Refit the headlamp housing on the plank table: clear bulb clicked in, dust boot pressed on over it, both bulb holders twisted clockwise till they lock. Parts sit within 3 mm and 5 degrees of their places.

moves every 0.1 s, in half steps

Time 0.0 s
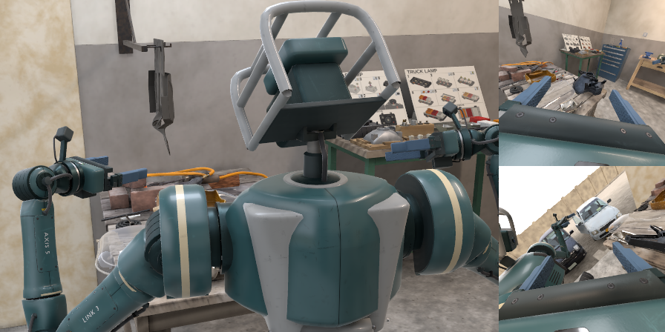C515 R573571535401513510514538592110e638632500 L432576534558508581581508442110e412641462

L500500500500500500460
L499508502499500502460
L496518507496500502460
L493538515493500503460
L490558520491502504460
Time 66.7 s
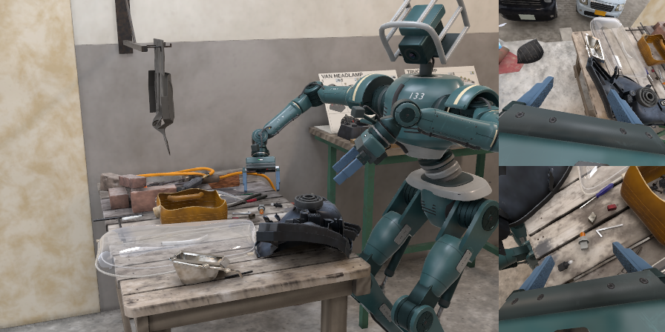C515 R508657741500578438400501501110e565575803 L550592569429570508512501599102e662575559

R504518535503504502500
R502508515502502501500
hold
hold
hold
R500500500
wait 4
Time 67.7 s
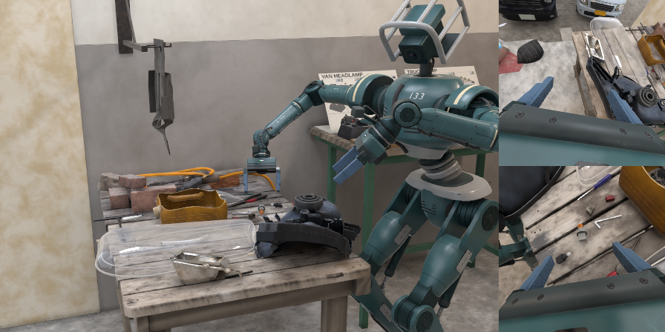C515 R509659744499579438400500502110e567574804 L550592569429570508512501599102e662575559

R499502497500500500460
R500504496500500500460
R499506494500500500460
R500508493500500500460
R499510490500500500460
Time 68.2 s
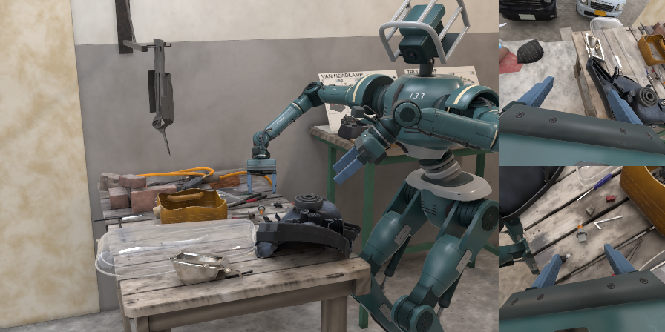C515 R509660742499579438400500502076e566575803 L550592569429570508512501599102e662575559

R499510490500500500460
R497510489502502501464
R497512489
R498512487
R498512487
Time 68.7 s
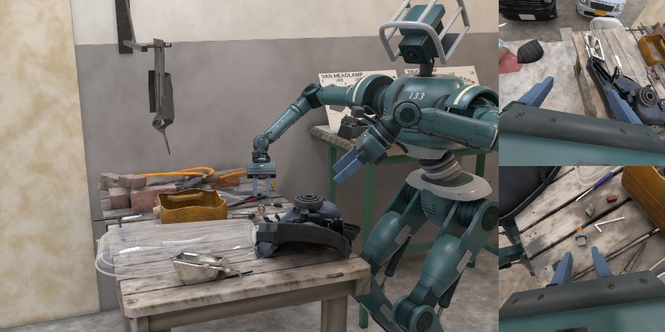C515 R508663739498579439400500502036e564577802 L550592569429570508512501599102e662575559

R498512487
R498514487
R500516486
R498520485
R499522483
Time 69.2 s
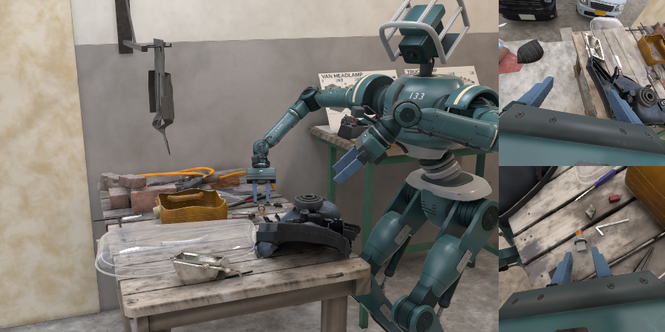C515 R508667736498579439400500502036e562579800 L550592569429570508512501599102e662575559

R500524481
R499520483
R500516486
R500510493
R500506496
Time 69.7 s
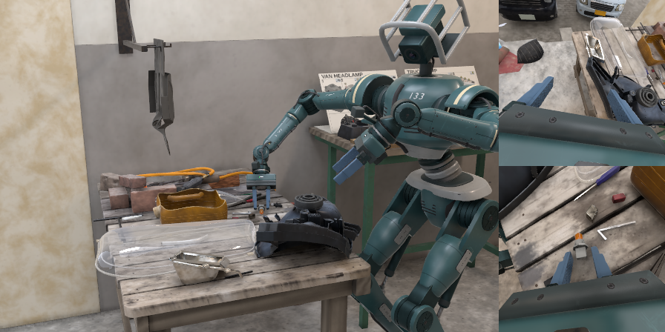C515 R508671732498579439400500503036e559582798 L550592569429570508512501599102e662575559

hold
R500502500
R500500500500500500464
R500500500
hold
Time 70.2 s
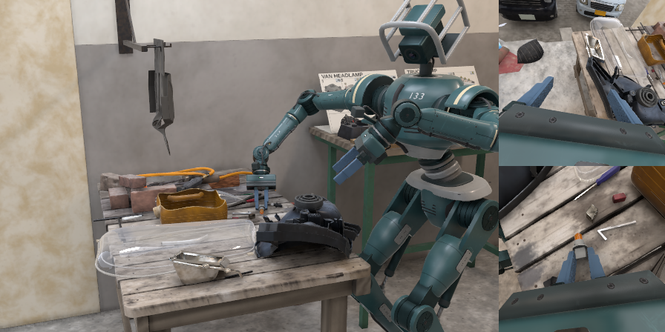C515 R508672732498579439400500502018e559583797 L550592569429570508512501599102e662575559

hold
hold
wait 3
R501492503
R501482503
R500468504
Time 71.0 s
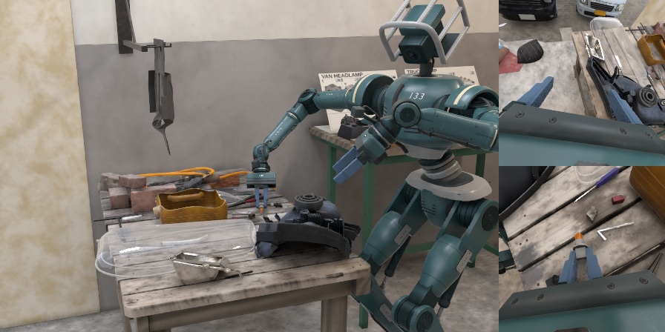C515 R508669732498579439400500502017e560582798 L550592569429570508512501599102e662575559

R500454504
R501438503500502500500
R505428496
R508418484503502499500
R511412471506504499500
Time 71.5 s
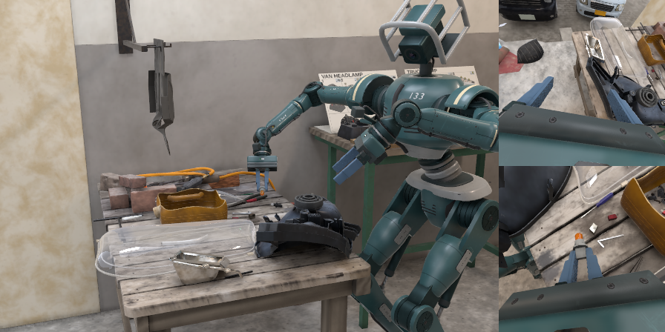C515 R509651731497580440400500504017e565575803 L550592569429570508512501599102e662575559

R514406462506506499500
R515404457506506499500
R515402453506504499500
R515402453506504499500
R517402454506506499500
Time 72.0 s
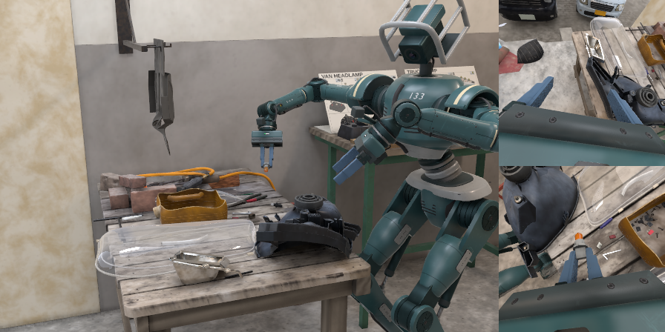C515 R513625719495583445400500509017e567571804 L550592569429570508512501599102e662575559

R517402454506506499500
R516404451507506497500
R517408449508506498500
R520416442508508498500e449496461 Le501500498
R523428432508508498500e439490450 Le501500498
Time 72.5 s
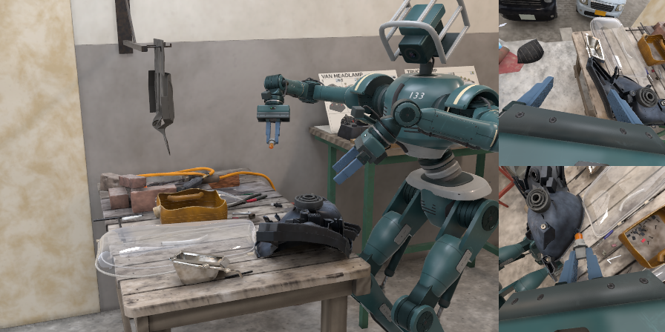C515 R518601706493587451401500516017e559572798 L550592569429570507512501599102e662575559

R527442422510508499500
R529456415513510498500
R533468408513512498500
R535476402513512498500
R535488402513512498500
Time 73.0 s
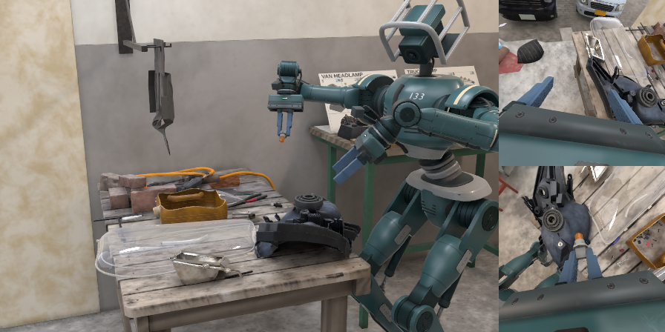C515 R526592685490591461403499524017e540568776 L550592569429570507512501599102e662575559

R535496402514512500500
R537508403514512500500e461470380
R538516401513514498500
R537526403513514498500
R534534406513512498500
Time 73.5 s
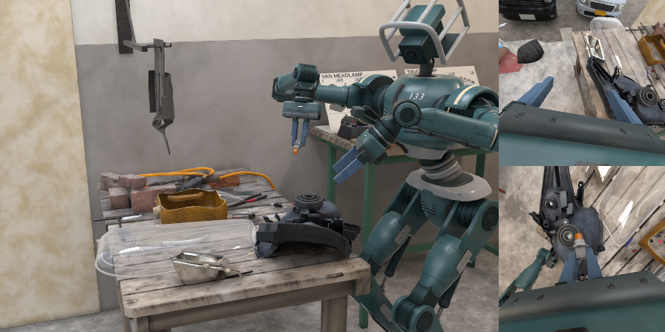C515 R537596656487596476407497536017e530562744 L550592569429570507512501599102e662575559

R534544411513510498500
R532554414510510499500
R532562418510510499500
R529568422510510499500
R526572427510510499500
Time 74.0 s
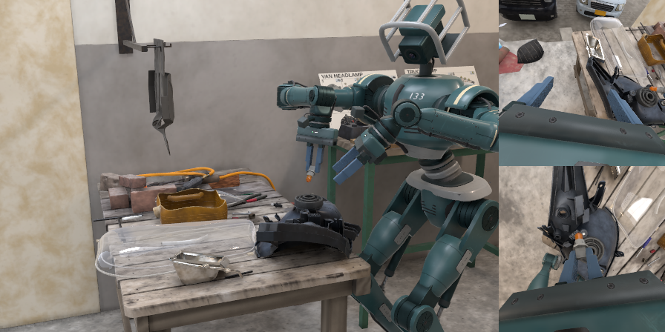C515 R545611634487598488411493544017e533565716 L550592569429570507512501599102e662575559

R523574432508508498500
R519572446506506499500
R513568461503504499500
R505558477
R499546490500500500500
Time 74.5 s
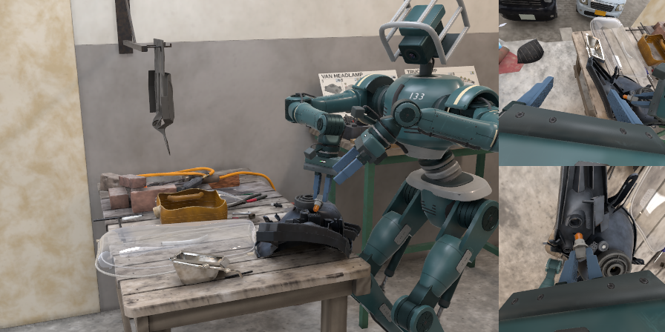C515 R549627624487599493413492548017e539573701 L550592569429570507512501599102e662575559

R498528496
R498516499
R500506500
R500502500
hold
hold
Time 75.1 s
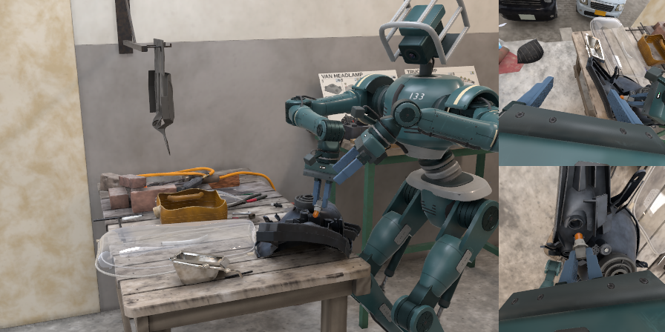C515 R548631623487599493412492548017e539575700 L550592569429570508512501599102e662575559

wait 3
R499502497
R500504493500502500500
R497510489
R492514486
R492520483
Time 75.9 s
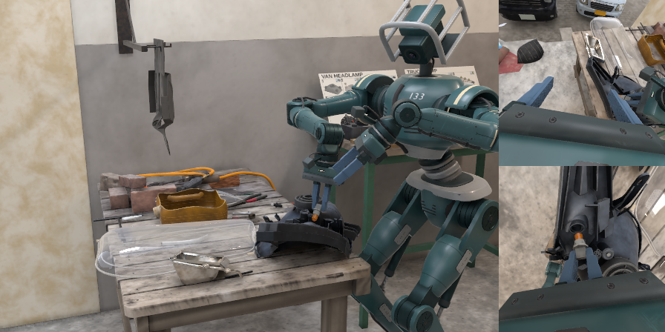C515 R547634620487599493413492549017e540576698 L550592569429570508512501599102e662575559

R490522482
R489520484
R490516486
R493512489
R495508492
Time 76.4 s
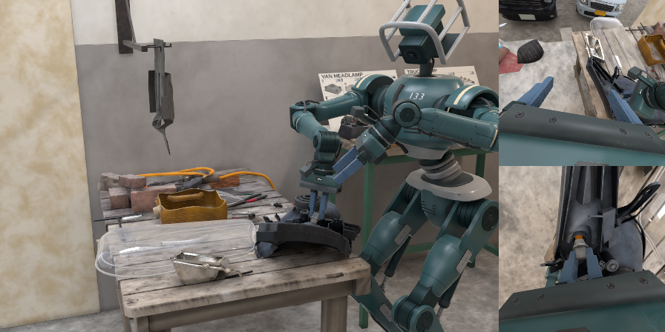C515 R545638617487599493413492548017e542579695 L550592569429570508512501599102e662575559

hold
hold
R500500500
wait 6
R498502499
hold
R498504496
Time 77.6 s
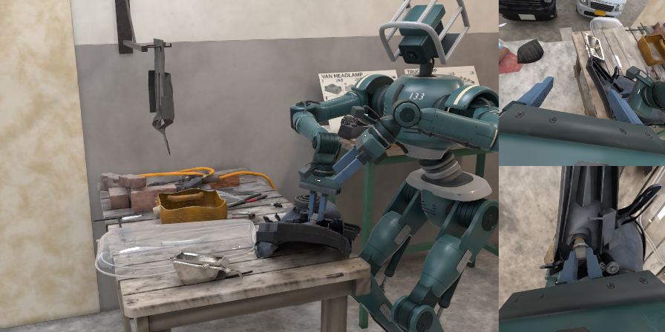C515 R544639616487599493413492548017e543579695 L550592569429570508512501599102e662575559

R497506493499502502500
hold
R500502500500500500500
R500500500
hold
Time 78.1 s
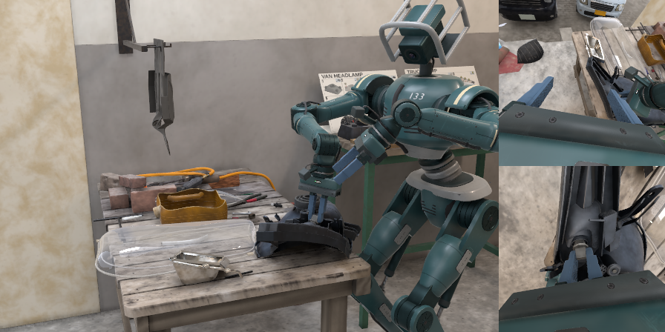C515 R544640616486599493413491549017e543579694 L550592569429570508512501599102e662575559

hold
hold
R498502499
R498504496
hold
hold
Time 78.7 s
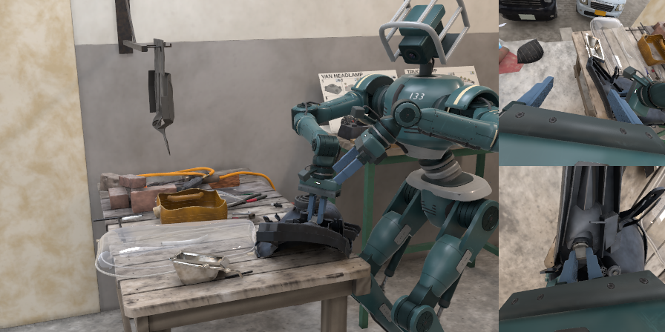C515 R544640615486599493413492549017e544580693 L550592569429570508512501599102e662575559

hold
R498500499
R498502499
R499504497
R498504496498502499500
R498504496498506496500
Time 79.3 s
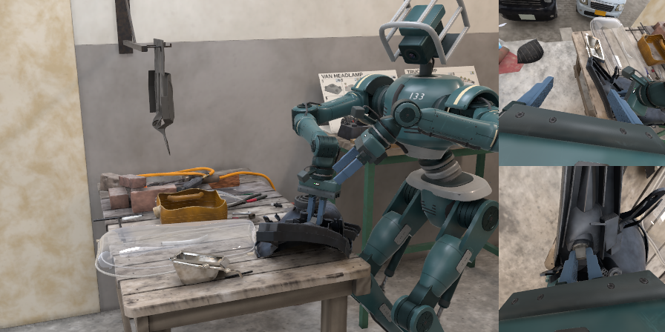C515 R543641614487599493413492549017e544580693 L550592569429570508512501599102e662575559

R499504497495508492500
R499504497492512490500
R499502497490518486500
R501502498489520484500
R501502498489520484500
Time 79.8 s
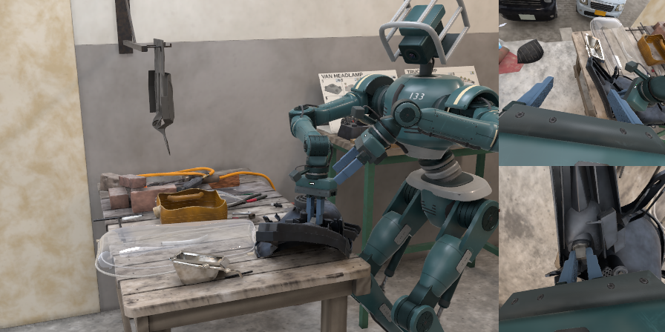C515 R544641614496599487420505560017e542582696 L550592569429570508512501599102e662575559

R501502498489520484500
R502502497487522483500
R501502498487522483500
R499502497489520484500
R500502496489520484500
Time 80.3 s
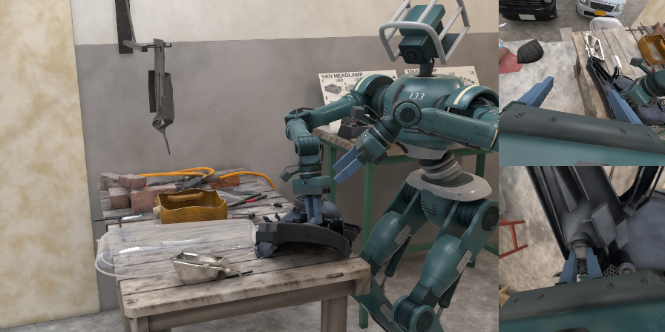C515 R544641614509596475436525573017e539586702 L551592569429570508512501599102e662575559

R500502496489520484500
R501502498489518484500
R501502498491516485500
R501502498491516488500
R501502498493514489500
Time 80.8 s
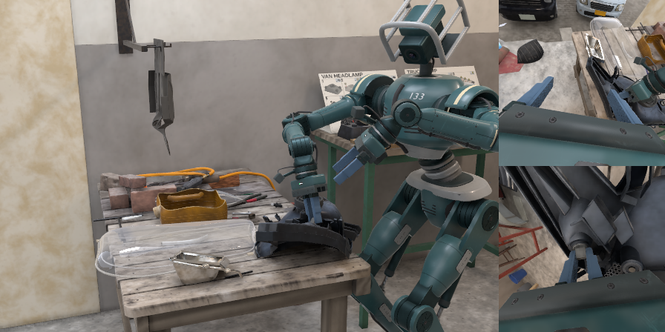C515 R544640613517592464452539578017e538590708 L551592569429570508512501599102e662575559

R501502498493512489500
R501502498493512489500
R501502498495512490500
R501502498495510492500
R501504498497508493500
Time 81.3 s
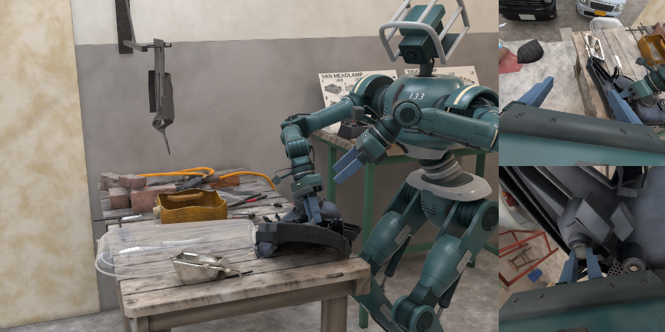C515 R544640613520588457463547580017e537593711 L550592569429570508512501599102e662575559

hold
R500504500498502496500
R500504500499502497500
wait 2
R500502500500500500500
R502502501502498501500
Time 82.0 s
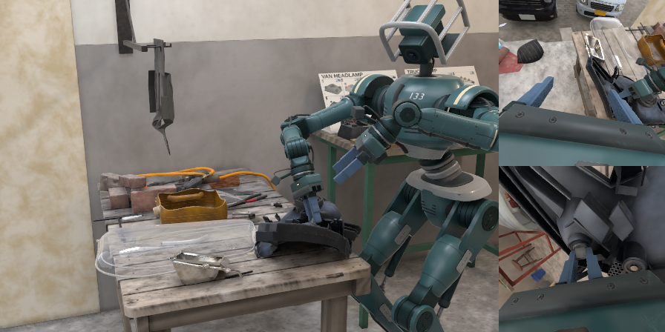C515 R544640613521587456465549580017e537594712 L551592569429570508512501599102e662575559

R502500501
R503500502502498501500
R502498504502498501500
R502498504502498501500
R501498503502498501500
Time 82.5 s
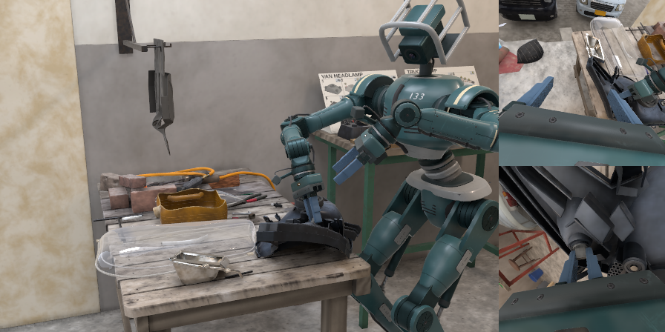C515 R545640613521588457463547580017e537594712 L550592569429570508512501599102e662575559

hold
hold
R500498500500500500510
hold
hold
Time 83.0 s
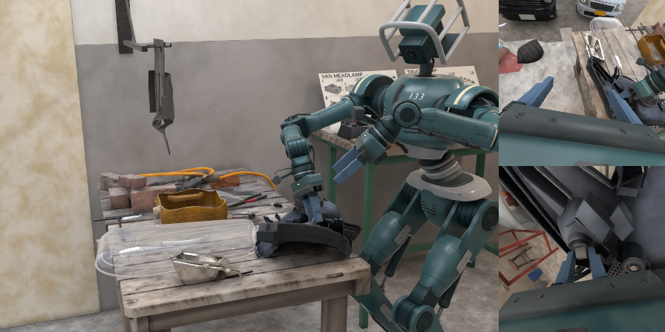C515 R545640613520588458463547580027e537593712 L550592569429570508512501599102e662575559

hold
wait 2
R502496504
R505490508
R508478514
R510466518
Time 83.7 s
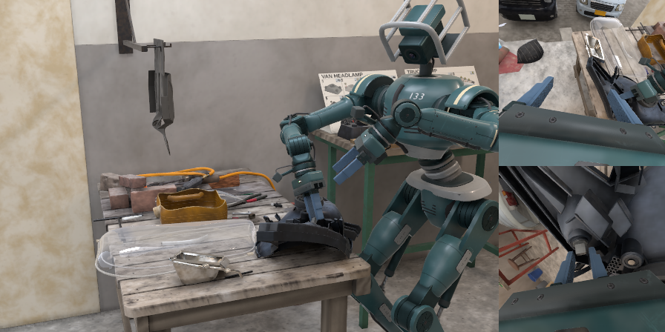C515 R546638615520588458463547580027e536593713 L550592569429570508512501599102e662575559

R509448520
R505430519
R500412514
R499406509
R499410506
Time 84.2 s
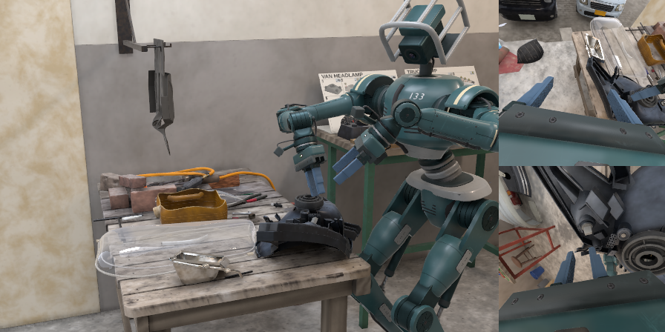C515 R547621619520588457463547580027e533584717 L550592569429570508512501599102e662575559

R501422503500500500503
R500442500
R500464500
R500482500
hold
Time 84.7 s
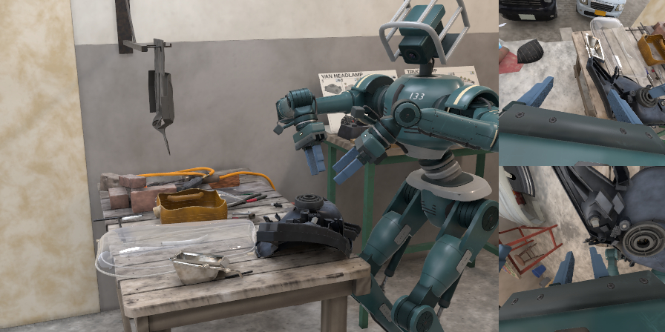C515 R547605620520588457463547580030e533577716 L550592569429570508512501599102e662575559

hold
hold
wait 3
R496502502502498501500
R492504505501494503500
R490508508500492504500
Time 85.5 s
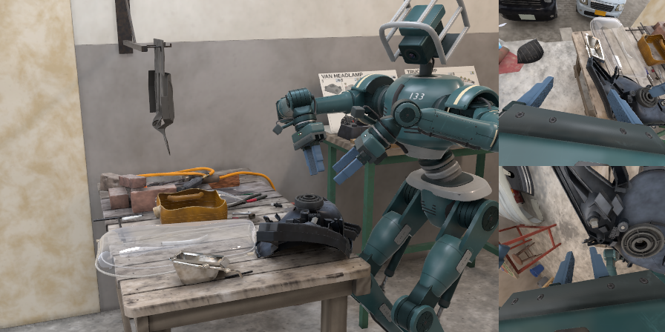C515 R546605620520589458461546580030e533577716 L550592569429570508512501599102e662575559

R485510512499490506500
R482512517499484506500
R478516520499480509500
R474520524498478511500
R470522529499476513500
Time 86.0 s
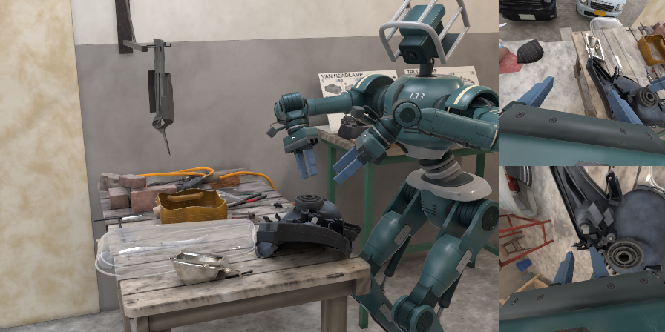C515 R540610625520590460444543571030e532578720 L550592569429570508512501599102e662575559

R469524535499472513500
R467526538499468513500
R465530542499466513500
R463532545498464515500
R462534550499460516500
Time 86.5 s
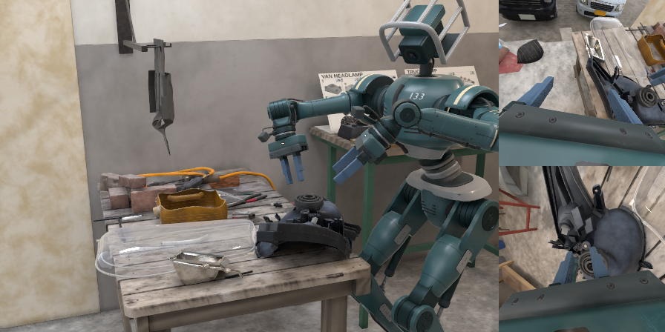C515 R531617636519592465420535549030e531581728 L550592569429570508512501599102e662575559

R464536555499456516500
R463536560499454516500
R463538564499452513500
R463540567499450513500
R465542572499448513500
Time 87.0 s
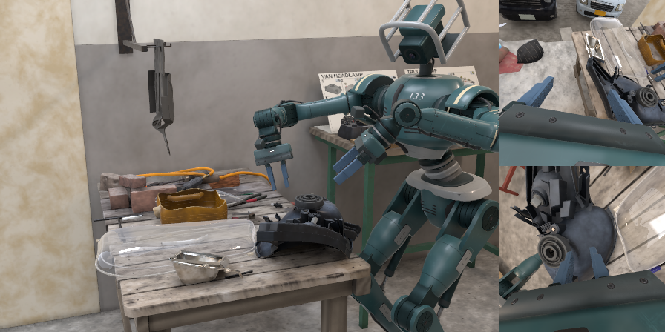C515 R521627653519594472403523510030e530585738 L550592569429570508512501599102e662575559

R467540576499446513500
R471540578500446512500e508518545
R472540579500444512500
R476540581499442509500
R479538583499442506500
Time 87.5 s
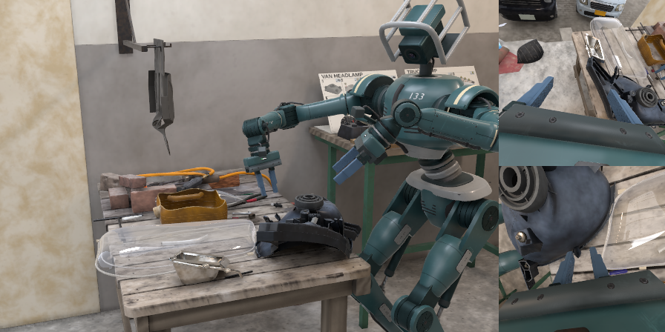C515 R514637671521596481407513466030e532588751 L550592569429570508512501599102e662575559

R482536586499444506500
R487534586498444503500
R490532585496442502500
R490530585497444501500
R492528585498446499500
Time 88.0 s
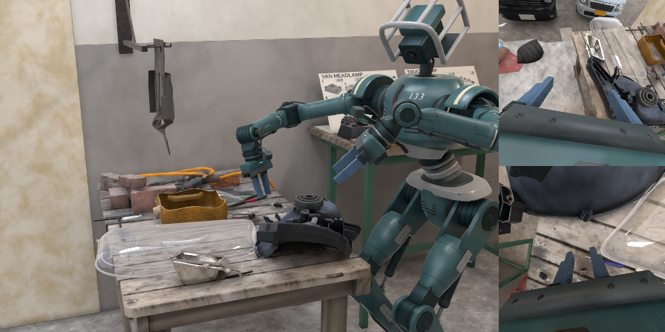C515 R510647696525596492439509421030e536589763 L550592569429570508512501599102e662575559

R496526582497448498500
R501524578495448497500
R502520577496450495500
R502516572496454495500e518504532
R505516569496458495500
